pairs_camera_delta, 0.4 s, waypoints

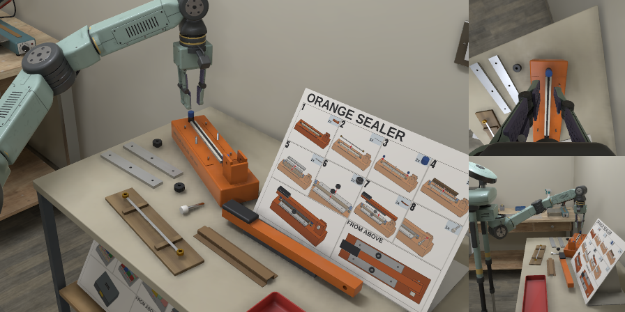R -105 -146 1452, -3 85 53, 90 -20 38, 25. Base. Camera 1630, 3 -84 -53

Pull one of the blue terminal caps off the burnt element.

position x=-7 y=+3 z=+31 rotation rx=+0.5 ry=+0.9 rz=+0.5 | base forward=+0 left=+0 turn_left=+0.0
